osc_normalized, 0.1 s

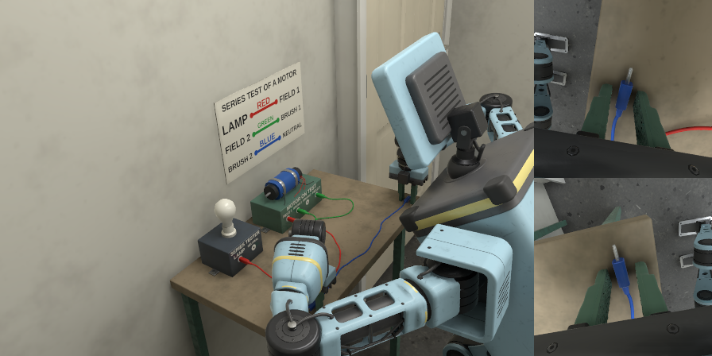R 407 -294 12, 0 -1 -100, -100 0 0, 28. L 405 270 12, 0 0 -100, 100 0 0, 25. Base. Camera -124 1005 872, 57 -66 -48, -79 -61 -10

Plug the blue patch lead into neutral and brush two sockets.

[0.000, 0.000, 0.000, 0.000, 0.000, 0.000, 1.00, 0.000, 0.000, 0.000, 0.000, 0.000, 0.000, 1.00, 0.000, 0.000, 0.000]
